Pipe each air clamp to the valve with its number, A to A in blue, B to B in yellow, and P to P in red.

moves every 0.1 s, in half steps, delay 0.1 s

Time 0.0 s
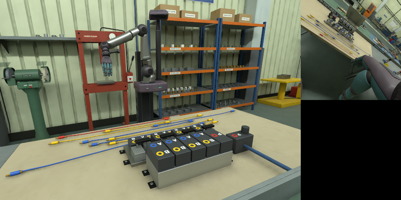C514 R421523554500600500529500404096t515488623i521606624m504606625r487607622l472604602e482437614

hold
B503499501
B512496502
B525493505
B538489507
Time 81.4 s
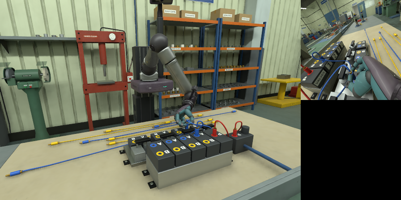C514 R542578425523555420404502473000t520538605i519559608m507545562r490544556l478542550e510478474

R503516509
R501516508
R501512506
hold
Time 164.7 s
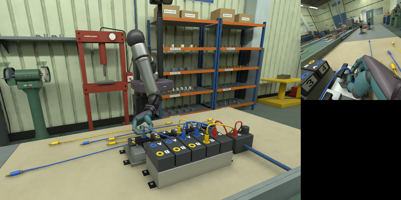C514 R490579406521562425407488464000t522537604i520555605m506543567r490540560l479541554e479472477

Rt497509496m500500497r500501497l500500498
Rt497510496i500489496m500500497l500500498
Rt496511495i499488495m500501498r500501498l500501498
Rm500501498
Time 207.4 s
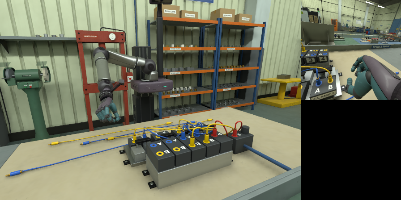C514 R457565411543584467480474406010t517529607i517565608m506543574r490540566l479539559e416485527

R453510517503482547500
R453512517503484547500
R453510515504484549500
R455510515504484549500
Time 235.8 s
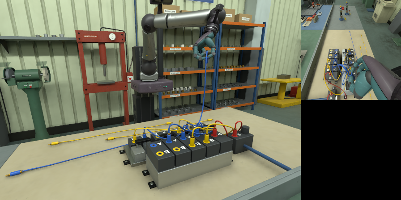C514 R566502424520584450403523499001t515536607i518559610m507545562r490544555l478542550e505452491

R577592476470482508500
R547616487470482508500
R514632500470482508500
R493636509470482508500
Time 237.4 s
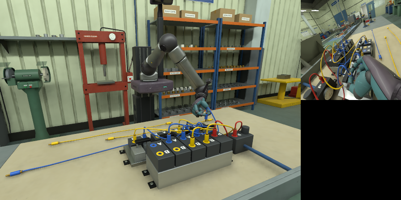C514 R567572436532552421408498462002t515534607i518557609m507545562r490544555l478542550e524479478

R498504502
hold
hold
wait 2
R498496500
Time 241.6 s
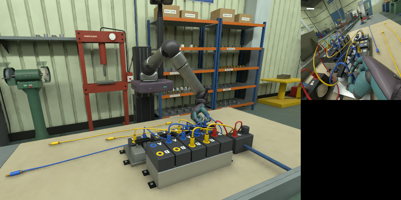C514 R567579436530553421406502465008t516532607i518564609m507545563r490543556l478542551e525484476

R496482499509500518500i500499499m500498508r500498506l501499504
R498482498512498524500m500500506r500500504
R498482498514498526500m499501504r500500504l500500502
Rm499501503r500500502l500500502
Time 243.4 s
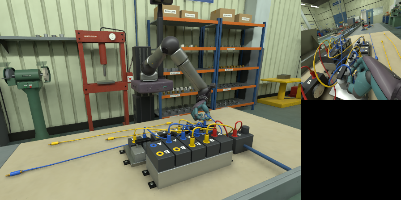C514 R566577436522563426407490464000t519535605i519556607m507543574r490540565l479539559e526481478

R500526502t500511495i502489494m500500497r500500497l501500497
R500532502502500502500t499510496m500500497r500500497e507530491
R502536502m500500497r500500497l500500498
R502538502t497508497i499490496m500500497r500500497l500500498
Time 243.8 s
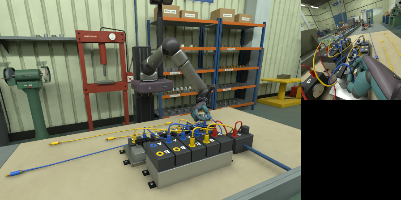C514 R567578436522563425407489464000t522538603i522555605m507544570r490540561l479539556e527484477

hold
Rt497508497m500500497r500501497l500501498
hold
Rm500500497l500501498
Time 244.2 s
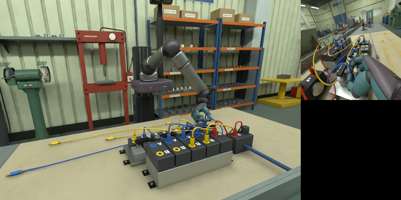C514 R567579436521563425407489464000t523538603i524555605m507544566r490540558l479540553e527485477

hold
R495524503t497507498m500501498r500501499
R495514503t496503499i496494498m500500501r500501501l500500501
R494502501t495496502i495502501m500500506r500501504l501499505
R493496503t495491504i496508502m500499509r500499505l500499504
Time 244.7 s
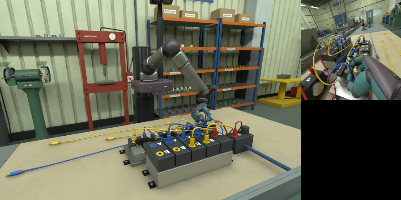C514 R567579436521563425407489464000t521538603i521556605m507544564r490541558l478541552e527484477

R493492505t496491505i498510503m500500509
R495490503t496492504i498510503r500498504l500500502
R495484503t497495501i499504501
R492466511t500499499i499500500r500500502
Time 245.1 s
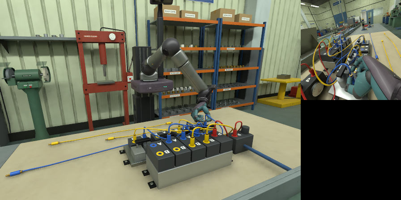C514 R567578436521564426407489464011t517529608i518566608m507543574r490540563l478540557e526482477

R484446522t501501499r500501502l500500502
R461426530502498502500i500499500
R434420532503494507500
R399436523509488518500
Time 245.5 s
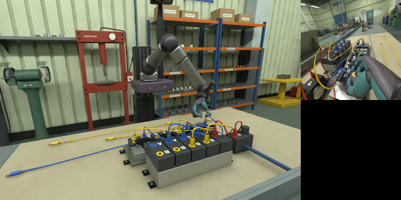C514 R563569439521564426408489463011t518529606i517565608m507544575r490540566l478540559e521472480

R377460511512482528500l501499501e413424523
R361486496517478535500e412438521
R358502490516476537500e414450519
R356510488518474537500
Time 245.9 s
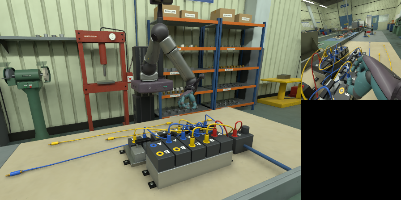C514 R543563441518572433415478453010t518529606i517565608m507544575r491540566l479539560e506460484

R356514488518474539500
R356516486518474539500
R358516486518474539500
R358516486518474537500
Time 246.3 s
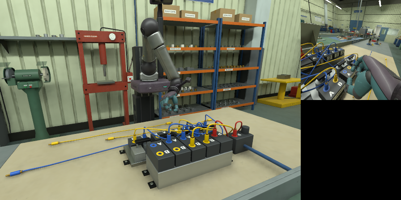C514 R519566439510582444430466438010t518529606i517565608m507544575r491540566l479539560e494454488

R358516486518474537500e435478524
R356516486518474537500e436484522
R356514486516474539500e438488521
R358514486516474539500e444492520
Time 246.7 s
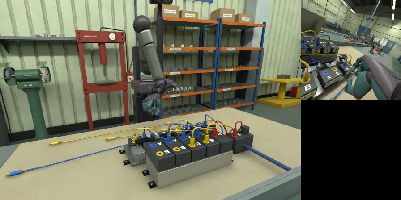C514 R495569436499589454449460424010t518529606i517565608m507544575r491540566l479539560e484451492

R360516486516476537500e447496516
R361516484518476537500e449500514
R358516486518474537500
R358516486518474539500
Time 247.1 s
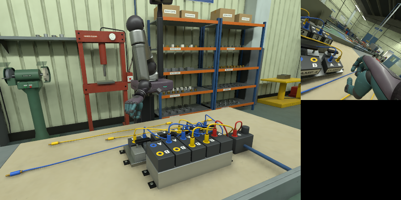C514 R471572434486591462470459414010t518529606i517565608m507544575r491540566l479539560e475450495

R358514486516474539500
R360516486516474539500
R360516486516474537500
R360516486518474537500
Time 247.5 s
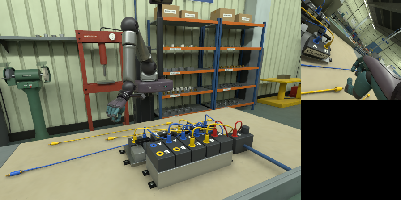C514 R447575431471590468492464407010t518529606i517565608m507544575r491540566l479539560e467453495

R360516486518474537500
R362514487518474539500
R362516487516474539500e446538498
R362514487516474539500e443542499
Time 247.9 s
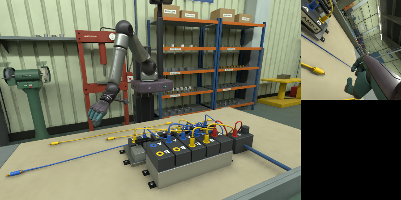C514 R423577428456585472514475404010t518529606i517565608m507544575r491540566l479539560e459458495

R362516487516474537500
R362516487516474537500
R364518487516476537500
R372522488513480530500
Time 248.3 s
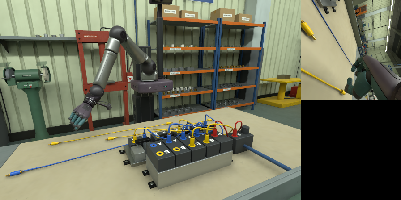C514 R399580426442577472532490406010t518529606i517565608m507544575r491540566l479539560e449466494

R386526490509486522500
R416532493504492513500
R450532496
R478524499
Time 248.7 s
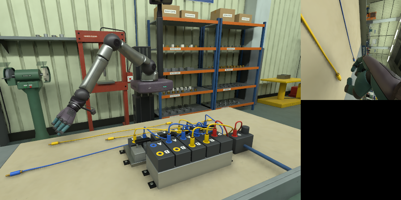C514 R380585424436571471540499409010t518529606i517565608m507544575r491540566l479539560e442476494

hold
hold
hold
hold
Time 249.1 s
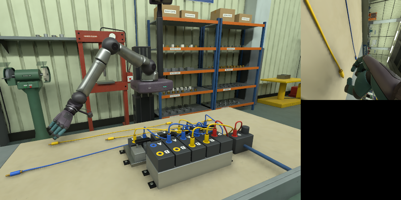C514 R379587423435570471541499409010t518529606i517565608m507544575r491540566l479539560e441478494

hold
R504498503
R506498503
hold
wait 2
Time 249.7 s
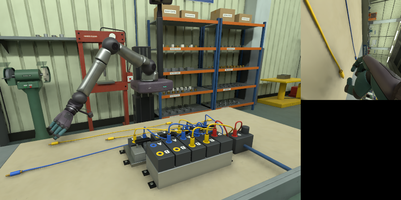C514 R379587423435570471541499409010t518529606i517565608m507544575r491540566l479539560e441478493

R502514502502502500500
R502528502502506498500
R502542502502506498500
R502542500500506498500
R500536500500504500500
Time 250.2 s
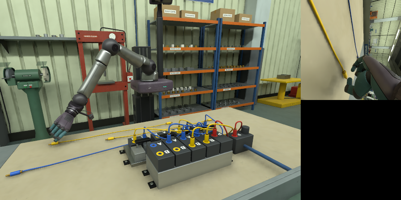C514 R379593423435571473538500407010t518529606i517565608m507544575r491540566l479539560e441482491

R502526502
R500514502
hold
hold
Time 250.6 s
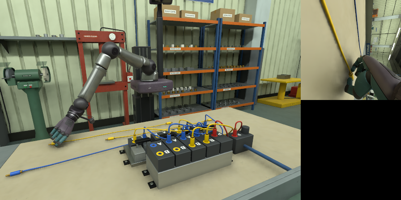C514 R379596423435571474537500407010t517529606i517565608m507544575r491540566l479539560e441485490

hold
Rt500505500i501495500
hold
hold
Ri500495500
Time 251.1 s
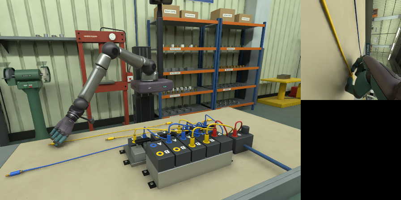C514 R379596423435571474537500407004t517533606i518561608m507544575r491540566l479539560e441485490

Ri500495500
Rt500498500i500500501
Rt501509495i502490494m500500498r500500499l500501499
Rt503522486i504480485m500500497r500500497l500500497
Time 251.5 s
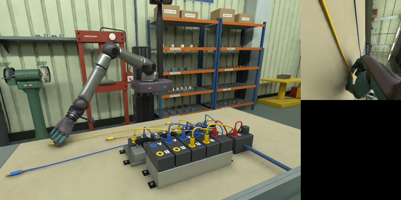C514 R379596423435571474537500407004t517533606i518559608m507544575r491540566l479539560e441485490

Rt505529479i507474478m500500497
Rm500500497r500500497l501500497
Rt505529478i507472477m500500497r499500497l501501497
R501502504i507472477m500500497
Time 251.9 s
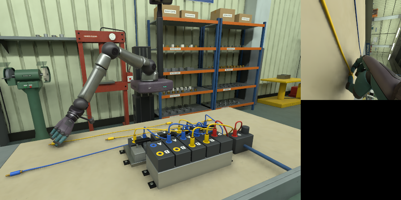C514 R379596423435571474537500407001t518535606i518559607m507544571r491540563l479539556e441485490

Rm500500497r500500497l500500498
Rm500500497r500501497l500500498
R501500504
R502494502i507471476m500500497r500501497l500501498
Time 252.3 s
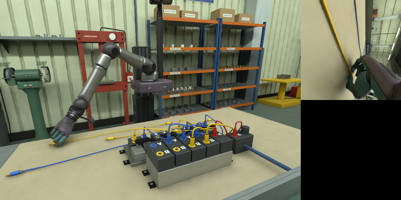C514 R379596423435571474537500407001t518536606i518560608m507544567r490541559l479540553e441485490

R502486502
R502474502
R502458502t503525480i506473479m500501498r499501499l500501499
R502444502499502496500t501522484i505476483m500500497r500501498l500501498
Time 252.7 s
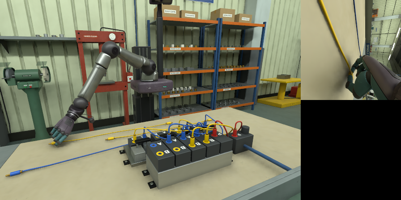C514 R379593423435571474537500407001t519536606i518559608m507544564r490541557l478541552e441482491

R504434501498506488500t501518488i504480487m500500497
R506430499498512475500t500514491i503483490m500501498r500501498l500501499
R510432498495516467500t500513491i503484490r499502499e484448550
R513434496494520463500e482454550
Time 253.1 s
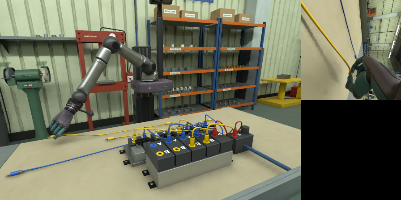C514 R380584423440576476533496406001t519535606i519559608m507545561r490542555l478542550e441473497

R517438497494520461500
R519438493494520461500t501514492m500500501r500500501l500500501
R521440493495518465500
R526442492496516471500
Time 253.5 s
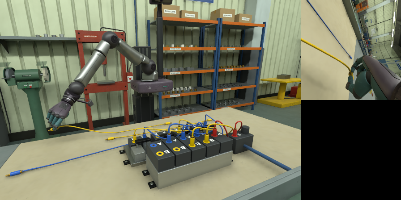C514 R383574422456587479520487403002t518535606i519558608m507545561r490543555l478542550e440466503

R521454493497510479500
R515470496
hold
hold
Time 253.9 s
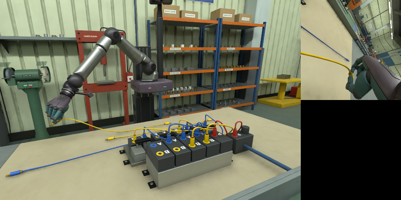C514 R387567421464591480513484402002t517535606i519558608m507545562r490543556l478542551e443463504

hold
hold
R525492494500502500500
R551488486499504496500
R583480473498506488500e528472500
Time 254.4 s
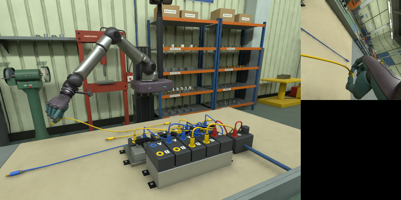C514 R388567420465591480513483402002t517535606i519558608m507545562r490543556l478542551e444461503

R604476468497510479500e534468501
R617470462496514473500
R626470461496516471500
R628470459495516469500
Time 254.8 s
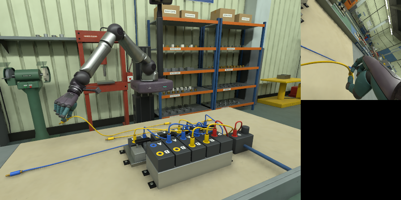C514 R405563414474595480504481402002t517535606i519558608m507545562r490543556l478542551e450456503

R628470459495516469500
R628470459495516469500
R628468459495514469500
R630468460495514469500
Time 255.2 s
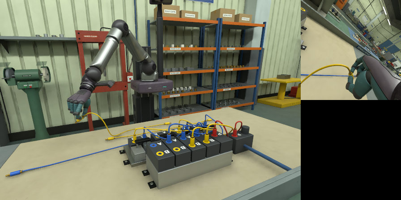C514 R427558407490597479491478403002t517535606i519558608m507545562r490543556l478542551e457452502

R628468459495516469500
R630470460495516469500
R630470460495516469500
R628470461495516469500
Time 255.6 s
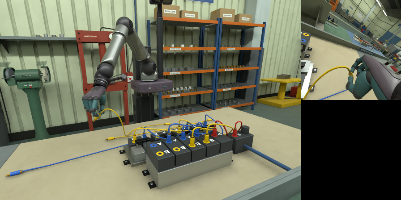C514 R449553399505597476479478405002t517535606i519558608m507545562r490543556l478542551e465449501

R628468461495516469500
R628468459495516469500
R628468459495516469500
R628470459495514469500
